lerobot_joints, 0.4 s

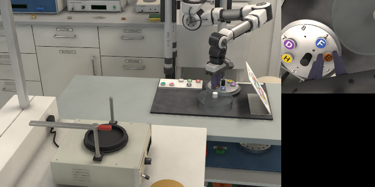R joints -77 102 92 119 81 83 83, 645 127 50, -1 1 -100, 83 -56 -1, 24. Torso joints 623. Camera 2354 97 909, -87 -17 -47, -17 98 -4
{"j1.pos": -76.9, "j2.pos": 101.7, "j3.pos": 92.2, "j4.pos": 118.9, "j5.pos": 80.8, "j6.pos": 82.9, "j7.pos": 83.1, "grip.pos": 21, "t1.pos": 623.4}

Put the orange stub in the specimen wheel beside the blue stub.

{"j1.pos": -76.9, "j2.pos": 101.7, "j3.pos": 92.2, "j4.pos": 118.9, "j5.pos": 80.8, "j6.pos": 83.0, "j7.pos": 83.1, "grip.pos": 35, "t1.pos": 623.4}
